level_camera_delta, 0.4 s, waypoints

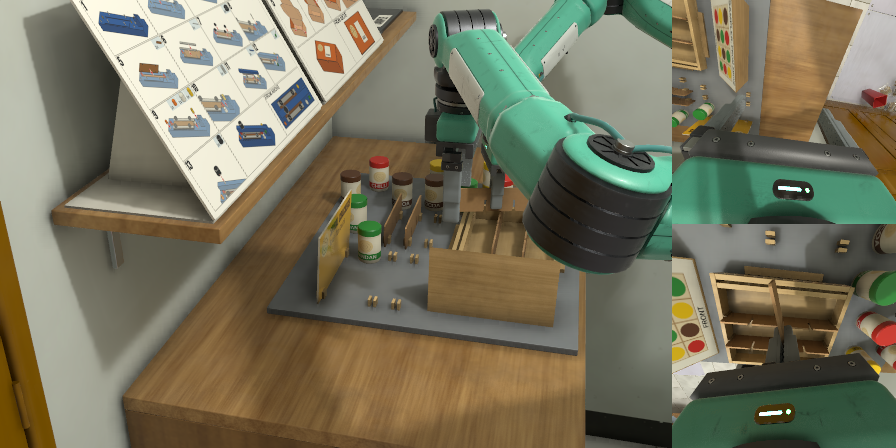R 280 617 1332, -1 100 0, 0 0 100, 2. L 154 443 981, 0 100 0, -27 0 -96, 110. Base. Camera 723, -1 44 90, 100 2 0

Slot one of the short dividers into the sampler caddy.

R525513489499531500498 L500500500 B500500500
